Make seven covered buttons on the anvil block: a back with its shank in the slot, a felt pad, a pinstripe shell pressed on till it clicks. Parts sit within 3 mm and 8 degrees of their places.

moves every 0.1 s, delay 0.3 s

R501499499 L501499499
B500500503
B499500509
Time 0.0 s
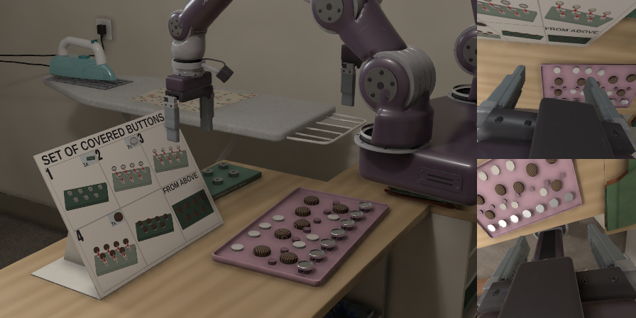C520 R569611663499600500563500578094e607500642 L473622631499600500562500578094e519525596

B498499519
B496499529
B495499539
B494498547
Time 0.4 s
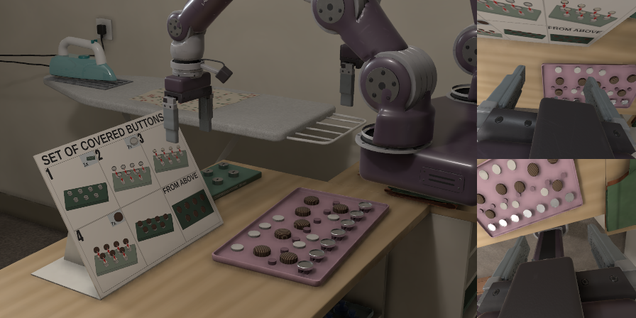C520 R568611662499600500561501579094e606500642 L473622628500600500561500579094e519525595

B494497555
B493497563
B492498569
B491497574
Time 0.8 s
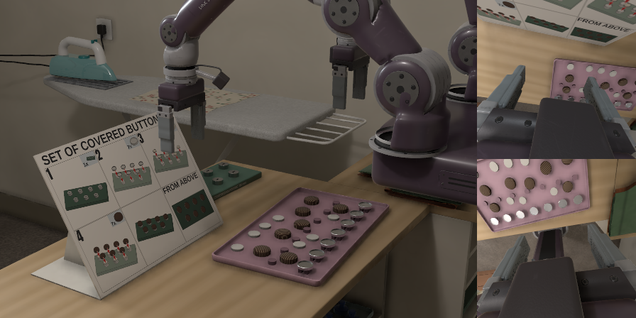C520 R561610656499600500551500586094e602500641 L471622611500600500551500586094e520525584

R501499499 B491497578
B491497581
B491497583
B490496584
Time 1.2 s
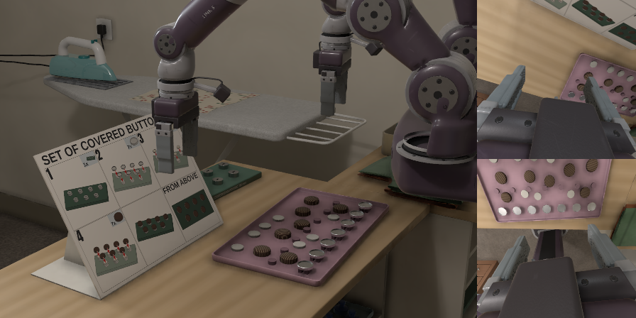C520 R551610644499600500533500595094e594500637 L472622581500600500532500595094e525525566

B490496583
B490496581
B491497578
B492497574
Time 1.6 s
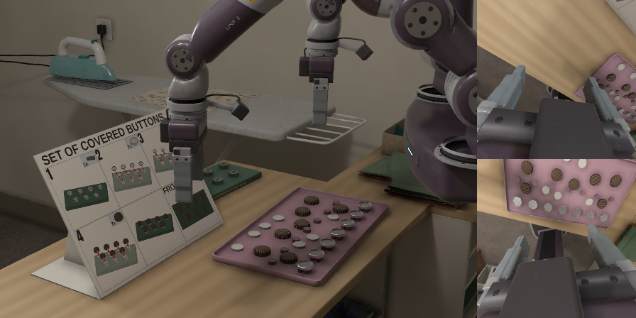C520 R542611627500600500509500600094e586500631 L481622547500600500508500600094e536525545

B492497568
B493498562
B494498555
B495498547
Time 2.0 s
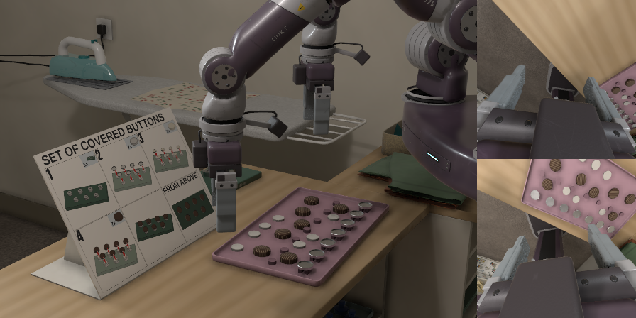C520 R539610610500600500486500599094e580500624 L497622518500600500486500599094e551525529

B495498537
B496499528
B498500519
B499500509
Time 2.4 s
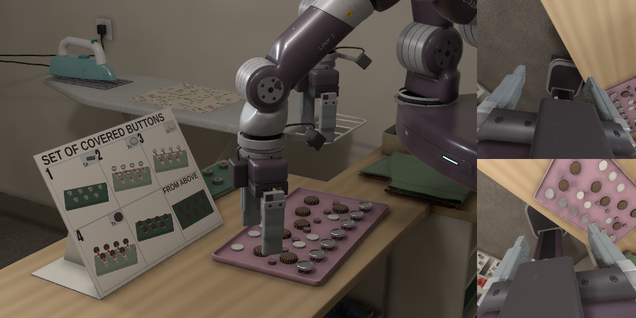C520 R538610598500600500471500596094e577500618 L511622501500600500471500596094e564525519

hold
hold
hold
L501499501
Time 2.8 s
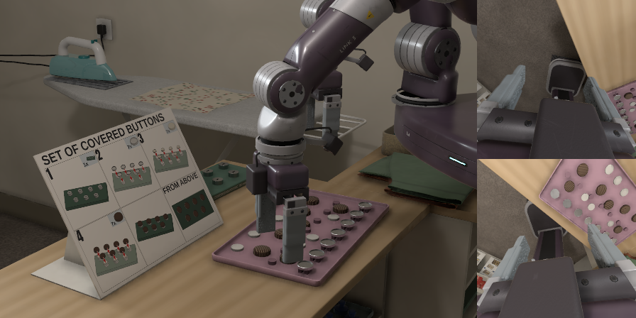C520 R538610594500600500467500594094e576500615 L516622496500600500466500594094e569525516

hold
hold
R503506505500504500460
R505513511500508500460
R507520516500512500470
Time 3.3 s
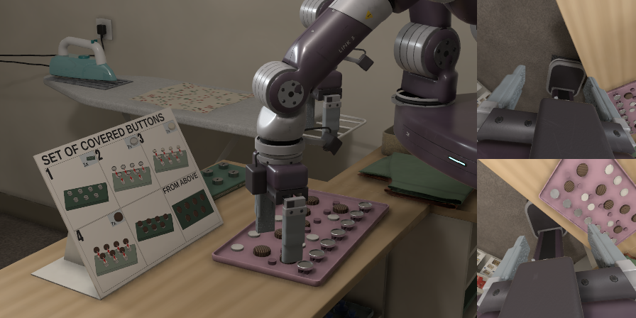C520 R538610595500600499467500594094e576500616 L516622496500600500466500594094e569525516

R508525520500514500500
R510531523500516500500
R511537525500516500500
R511541525500516501500e470524499 Le499500500
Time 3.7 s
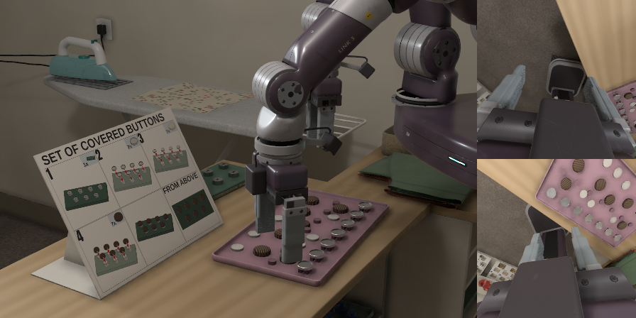C520 R540616598500600499477501597046e573501615 L516622496500600500466500594094e569525516

R511543524501516501500e469530501 Le499499500
R510544522501516500500e462534499
R510544519500515500500e456539499
R508546515500515501500e460544502 Le499500500
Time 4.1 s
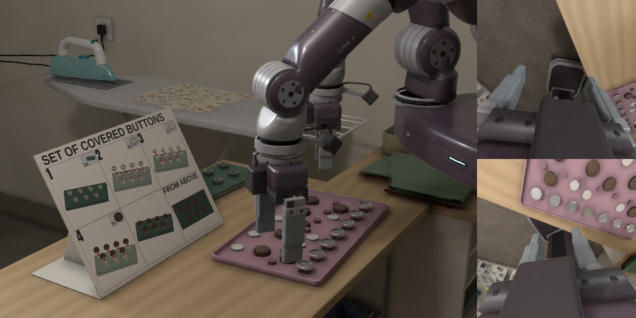C520 R544631608500600499500501600046e562508615 L515622496500600500466500594094e569525516

R506546512500516501500
R506543509500516501500
R505539506500515501500
R503533503501513501500
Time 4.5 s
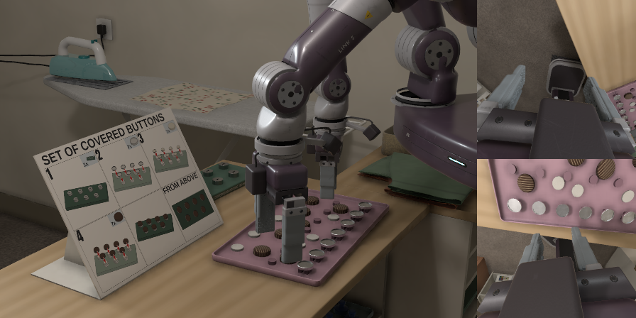C520 R547650616501600500523500597046e545524615 L515622496500600500466500594094e569525516

R502526501501510500500
R502519500500506500500
R501513500
R501507501
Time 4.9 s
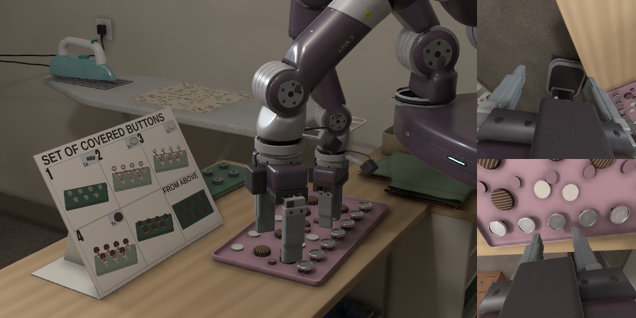C520 R548667619500600500543500590046e535543616 L515622496500600499466500594094e569525516

R501504500
hold
R501500500
hold
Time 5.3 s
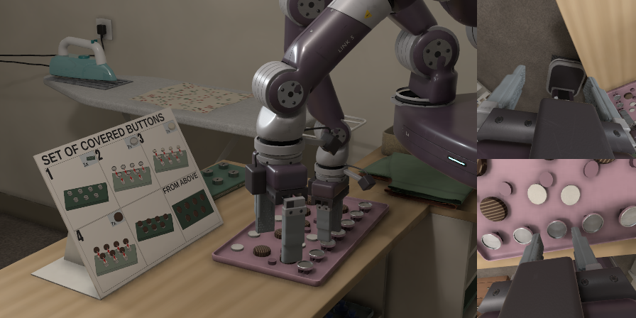C520 R548674619500600500548500588046e533550616 L515622496500600499466500594094e569525516

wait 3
R501499500
hold
hold
R500504502
R499510503
R499511502
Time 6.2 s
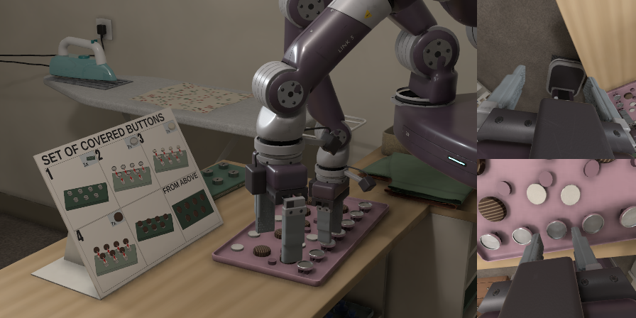C520 R548674619500600500548500588046e533550615 L515622496500600499466500594094e569525516

R500508501
R500505500
R501503500
hold
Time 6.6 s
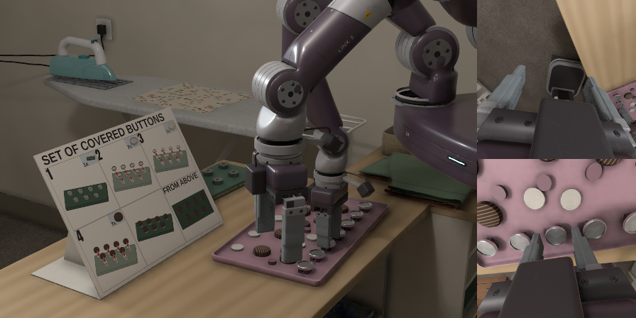C520 R547678619500600500548500588046e531554616 L515622496500600499466500594094e569525516

hold
R501499500500500500479
hold
hold
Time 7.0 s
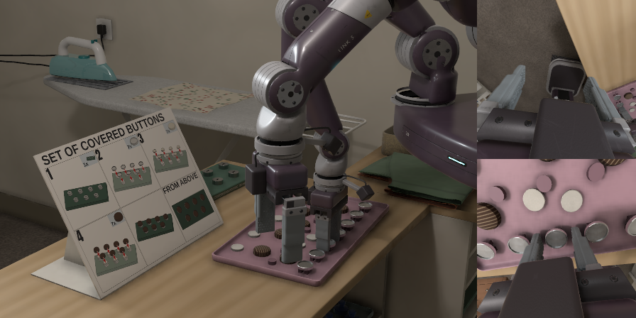C520 R547679619500600500548500588046e531556616 L515622496500600499466500594094e569525516

hold
R500497500500500501492
R500489500
R500479502500500500500
R497472508
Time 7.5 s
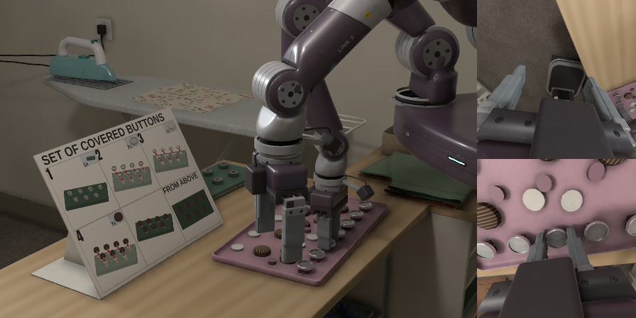C520 R547679619500600500548500588033e531556616 L515622496500600499466500594094e569525516

R493469516500501500500
R486472529500502500500
R480476539
R476481544500502499500
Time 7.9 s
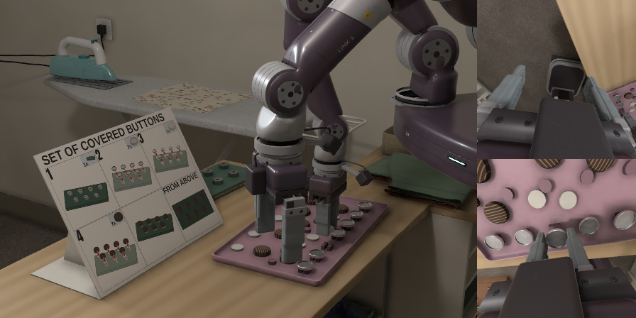C520 R546670621500600500548500588033e533548618 L516622496500600500466500594094e569525516

R474485544501502500500
R471489544501502500500
R469491543501502500500e498494530 Le500501500
R467492542501502500500e494497528 Le500501501
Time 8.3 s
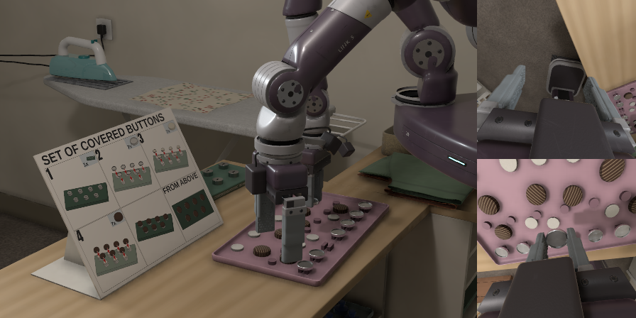C520 R538661638500600499550501586033e537536636 L515622497500600500466500594094e569525516

R465493542500502500500
R464495541500502500500
R464497539
R462498537501502501500
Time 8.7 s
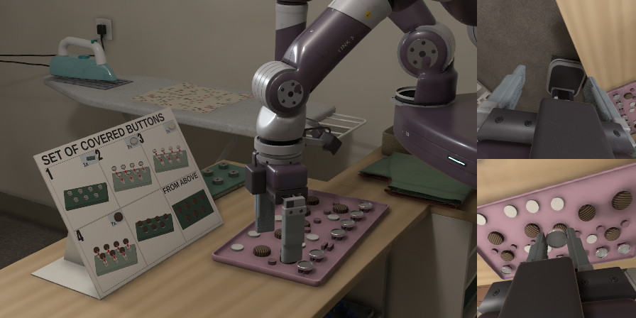C520 R525657656500600500553500585033e537533649 L515622496500600499466500594094e569525516

R460499535501502501500
R458500533501502501500
R458502532501502501500
R457503530501502501500
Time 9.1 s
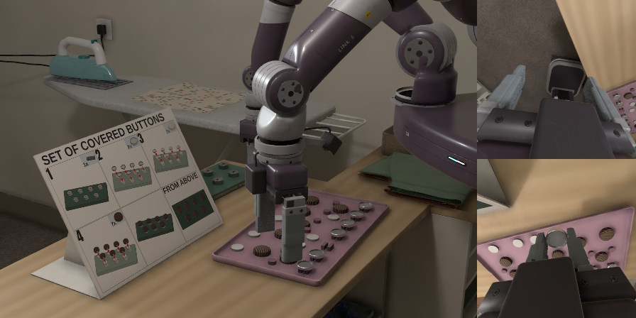C520 R510656672500600499555500583033e536536657 L515622497500600499466500594094e569525516

R456505527501502501500
R458506524501502501500
R463509520501502501500
R471511514
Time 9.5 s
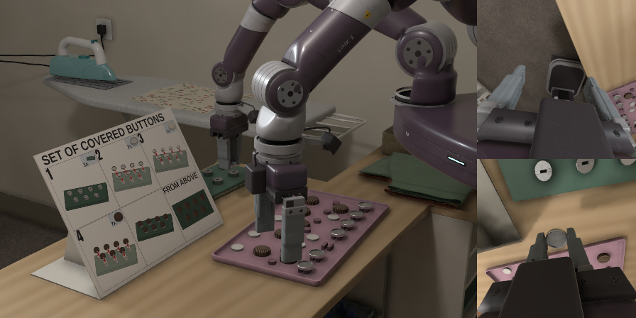C520 R491657686500600499557500582033e531547662 L515622497500600499466501594094e569525516

R480514509501501501500
R490513504
R497512500
R500508499500500501500
